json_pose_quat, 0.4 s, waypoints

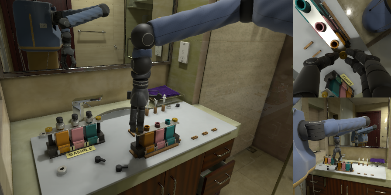R 705 -220 944, 0 0 -100, -65 76 0, 17, tips 0 -20 176, 15 19 177, -15 19 178. Base. Camera 192 242 1348, 67 -65 -37, -68 -73 6
{"arm": {"position": [0.705, -0.220, 0.944], "rotation": [0.000, 0.346, -0.938, 0.000], "gripper": 0.017, "thumb": [0.000, -0.020, 0.176], "index": [0.015, 0.019, 0.177], "middle": [-0.015, 0.019, 0.178]}, "base": [0.000, 0.000, 0.000]}

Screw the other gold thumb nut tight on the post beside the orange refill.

{"arm": {"position": [0.705, -0.220, 0.943], "gripper": 0.023, "thumb": [0.000, -0.024, 0.176], "index": [0.015, 0.021, 0.177], "middle": [-0.015, 0.022, 0.179]}}
